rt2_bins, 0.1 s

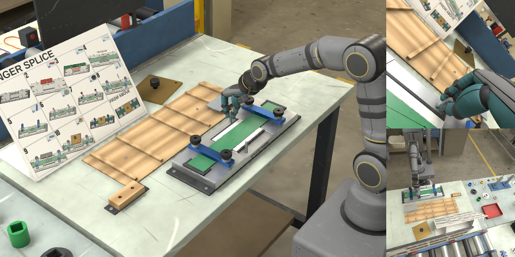R 528 -44 49, 0 0 -100, 100 -9 0, 0, tips 13 32 105, 20 46 106, 6 43 105. Base. Camera -256 1040 953, 53 -62 -58, -77 -64 -2

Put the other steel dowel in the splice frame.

0 128 128 128 128 128 128 255 128 128 128 128 128 128 128 128 128 128 128 128
